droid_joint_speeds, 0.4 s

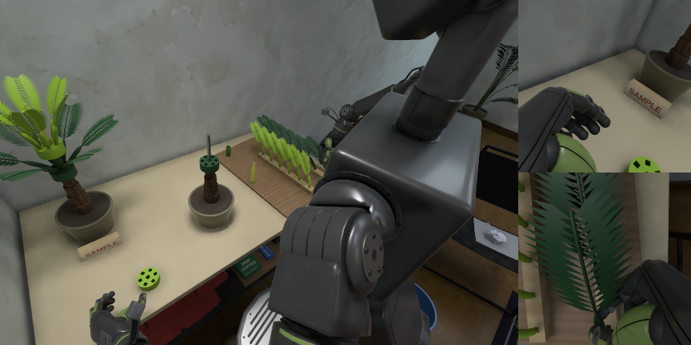R joints 21 93 -66 88 128 -47 22, 266 -463 95, -31 75 -59, 57 -35 -74, 0, tips 15 36 125, 16 58 126, 6 44 65, -10 41 58, -22 41 52. L joints -36 53 2 105 -4 -5 120, 392 373 88, 53 -62 -58, -77 -64 -1, 58, tips 15 -11 124, 21 -83 126, 4 -83 125, -13 -84 122, -28 -85 109. Torso joints 449. Base. Camera 28 416 745, 40 -64 -66, -80 -60 9

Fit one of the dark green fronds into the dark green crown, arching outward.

[0.08, 0.27, 0.21, 0.49, -0.19, -0.09, 0.49, 1.00, 0.000, 0.000, 0.000, 0.000, 0.000, 0.000, 0.000, 0.003, -0.005, 0.000, 0.003, -0.004, -0.001, 0.002, -0.002, 0.00, 0.00, 0.00, 0.00, 0.00, 0.00, 0.00, 0.40, 0.000, 0.000, 0.000, 0.000, 0.000, 0.000, 0.000, 0.000, 0.000, 0.000, 0.000, 0.000, 0.000, 0.000, 0.000, 0.000, 0.000, 0.000, 0.000]
